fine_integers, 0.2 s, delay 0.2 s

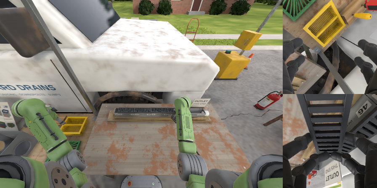R 543 -327 976, 27 -31 -91, 84 54 7, 50, tips 18 -36 147, 18 30 147, -18 9 142, -18 -8 142. L 440 568 1093, 31 33 -89, 57 68 45, 96, tips 18 57 147, 18 -55 147, -18 -56 147, -18 57 147. Base. Head 0 45. Camera 114 1 1651, 71 0 -71, 0 -100 0
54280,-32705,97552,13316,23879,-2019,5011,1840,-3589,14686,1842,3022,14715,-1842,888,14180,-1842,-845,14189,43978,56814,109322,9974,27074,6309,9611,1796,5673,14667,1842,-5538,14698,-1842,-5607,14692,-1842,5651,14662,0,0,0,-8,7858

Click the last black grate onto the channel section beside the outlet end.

58753,-42375,97254,17436,21057,-2687,3549,1840,-2694,14583,1842,1522,14417,-1842,1719,14491,-1842,-1575,14501,44002,56803,109313,9974,27082,6307,9634,1794,5666,14671,1842,-5572,14712,-1842,-5680,14669,-1842,5643,14670,-2,-1,1,12,7851
